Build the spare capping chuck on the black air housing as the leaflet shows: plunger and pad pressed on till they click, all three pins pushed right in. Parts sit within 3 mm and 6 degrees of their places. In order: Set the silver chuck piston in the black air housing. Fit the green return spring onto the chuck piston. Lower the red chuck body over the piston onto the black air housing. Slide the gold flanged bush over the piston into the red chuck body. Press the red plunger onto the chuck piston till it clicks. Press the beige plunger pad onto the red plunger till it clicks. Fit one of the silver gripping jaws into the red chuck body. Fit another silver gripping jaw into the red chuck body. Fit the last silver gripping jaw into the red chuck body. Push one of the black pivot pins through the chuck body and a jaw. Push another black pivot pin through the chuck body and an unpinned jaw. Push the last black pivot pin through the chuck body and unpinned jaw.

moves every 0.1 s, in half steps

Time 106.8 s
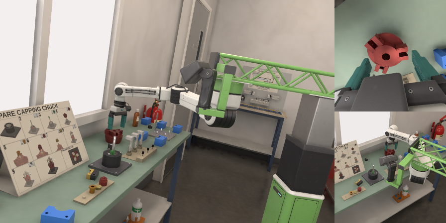C511 R443620655500600500556500583093e525553629

R500534500
R500532500
R500526500
R500518500
hold
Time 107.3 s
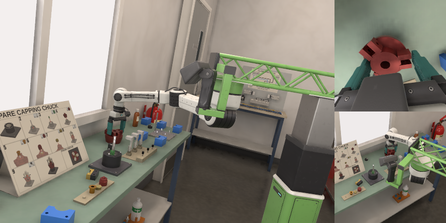C511 R443627655500600500556500583093e524556629

hold
R502500499500500500460
R502500499500500500460
R500500500500500500460
R500498500
R500498500500500500460
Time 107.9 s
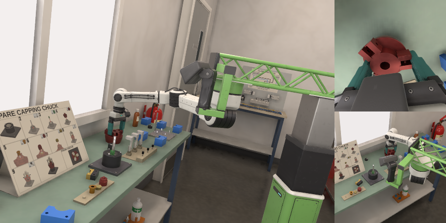C511 R443628655500600500556500583084e524556629

R500498500500500500490
R500498500500500500490
R500498500500500500490
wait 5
R500488500
R501474497
R501446491
R503420482501498502500e513452508
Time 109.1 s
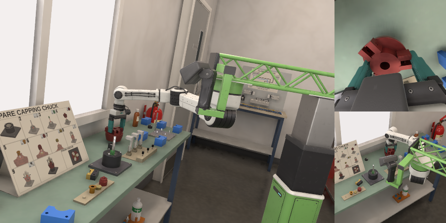C511 R443622654500600500556500583084e525554629

R506396460499494503500e525438511
R511390437498492501500e528434510
R514396415500490500500e530436507
R517410404500490500500e527442504
R518418395498490501500e523446501
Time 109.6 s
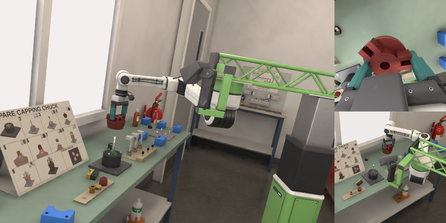C511 R446599634500600501549499587084e531539631

R519424393498490501500e516450497
R519432386498488501500e508454493
R518438382498488501500e503458491
R519444380498490501500e496458487
R521450377498490501500e491460484
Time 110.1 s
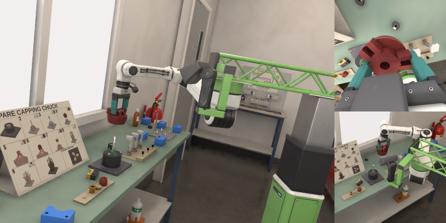C511 R450585608500600500542500591084e533528629

R522458375498488501500e481466481
R521466373498488501500e476470478
R519480374498490501500e467476475
R519494380498490501500e458502480
R516514402e456532489
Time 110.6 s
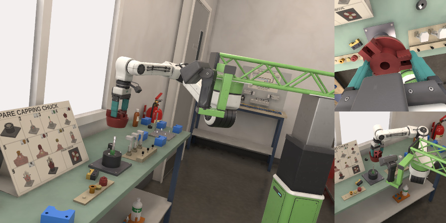C511 R455580573499600500532500595084e526522624

R513532430498496501500e464538493
R506534462e478528497
R503524484e489516499
R499508498e498506501
hold
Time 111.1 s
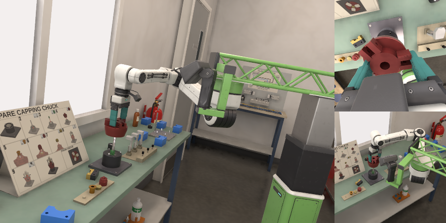C511 R456588566499600500531500595084e521529624

hold
R502492499
hold
R502496499
R500504500497500499500
R500518500
R500532500
